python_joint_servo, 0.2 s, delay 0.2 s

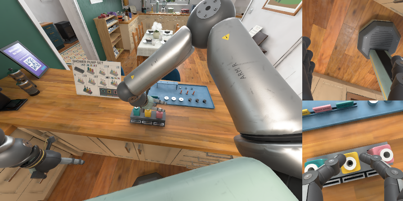R joints 119 0 -126 112 -73 -8 -46, 535 -91 1091, 48 -31 -82, -48 -88 5, 21, tips 0 -20 145, 23 102 129, 0 19 146, -23 100 132. L joints 125 85 -134 143 -82 -6 -123, 298 363 1038, 0 0 -100, 0 -100 0, 126, tips 0 76 145, 23 -74 147, 0 -74 147, -23 -74 147. Torso joints 865. Base. Camera 131 -13 1589, 65 -15 -75, -22 -98 0
right.servo_j([2.072, 0.008, -2.208, 1.963, -1.277, -0.146, -0.799])
right.gripper.move(0.021)
right.move_thumb(0.000, -0.020, 0.145)
right.move_index(0.023, 0.102, 0.129)
right.move_middle(0.000, 0.019, 0.146)
right.move_ring(-0.023, 0.100, 0.132)
left.servo_j([2.179, 1.485, -2.339, 2.498, -1.435, -0.104, -2.154])
left.gripper.move(0.126)
left.move_thumb(0.000, 0.076, 0.145)
left.move_index(0.023, -0.074, 0.147)
left.move_middle(0.000, -0.074, 0.147)
left.move_ring(-0.023, -0.074, 0.147)
torso.move(0.865)
base.move(0.000, 0.000, 0.000)

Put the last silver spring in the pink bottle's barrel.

right.servo_j([2.024, 0.358, -2.256, 1.976, -1.140, -0.376, -1.306])
right.move_middle(0.000, 0.018, 0.146)
right.move_ring(-0.023, 0.103, 0.130)
left.servo_j([2.180, 1.484, -2.338, 2.498, -1.436, -0.103, -2.153])
